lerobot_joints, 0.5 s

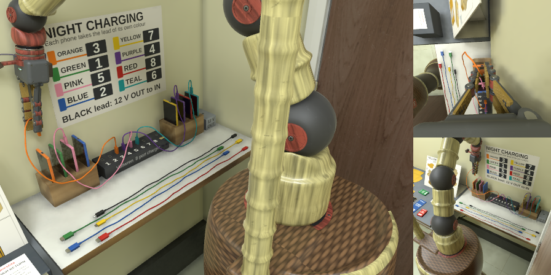R joints -18 25 21 77 11 53 102, 659 255 249, 1 17 -99, 100 0 1, 11. Torso joints 260. Base. Camera -239 533 695, 60 -62 -51, -72 -70 0
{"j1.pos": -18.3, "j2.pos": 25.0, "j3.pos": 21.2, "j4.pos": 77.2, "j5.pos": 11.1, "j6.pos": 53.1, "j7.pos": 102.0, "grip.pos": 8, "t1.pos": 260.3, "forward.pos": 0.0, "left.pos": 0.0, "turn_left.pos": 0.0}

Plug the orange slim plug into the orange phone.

{"j1.pos": -18.3, "j2.pos": 26.1, "j3.pos": 22.8, "j4.pos": 77.7, "j5.pos": 12.0, "j6.pos": 49.5, "j7.pos": 100.9, "grip.pos": 4, "t1.pos": 260.3, "forward.pos": -0.1, "left.pos": 0.1, "turn_left.pos": 0.0}
